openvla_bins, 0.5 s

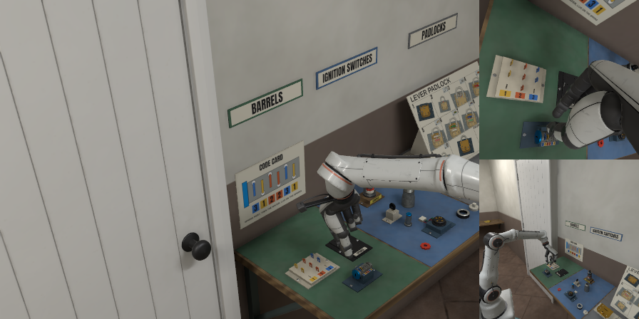R 287 242 1661, 34 91 25, -14 -21 97, 0, tips 21 50 177, 22 82 178, 9 61 106, -14 57 94, -31 56 85. Base. Camera 1144, -8 -87 -49

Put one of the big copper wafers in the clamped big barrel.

115 128 133 115 66 96 0 128 128 128 128 128 128 128 128 128 128 128 128 128 128 128 128 128 128
